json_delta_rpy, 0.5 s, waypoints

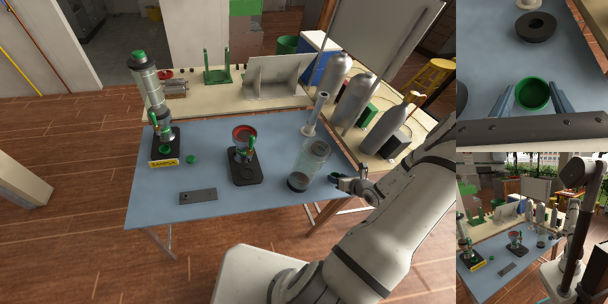R 599 -189 796, 71 28 -64, 37 -93 0, 55. Base. Camera -1 170 1544, 63 17 -76, 26 -96 0

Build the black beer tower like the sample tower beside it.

{"arm": {"position": {"x": -146.9, "y": 107.3, "z": 22.9}, "rotation": {"roll": 0.4, "pitch": -0.1, "yaw": 24.9}, "grip": 0.41}, "base": {"forward": 0.2, "left": 0.0, "turn_left": 0.0}}
